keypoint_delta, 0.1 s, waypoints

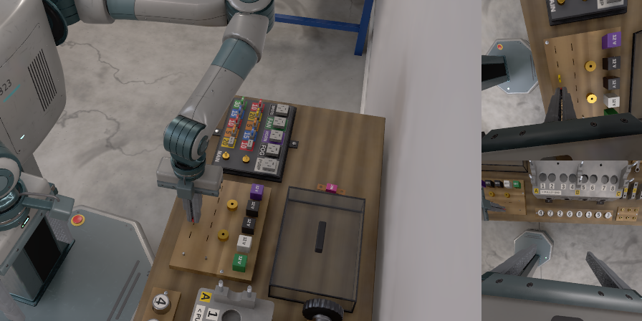R -300 769 414, 0 100 0, -32 0 -95, 128. L -102 1060 716, 0 100 0, 98 0 -21, 4. Camera 1085, 0 77 64, 100 0 0

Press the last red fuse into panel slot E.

R500500500499500500500500500 L513470524496500500505500498
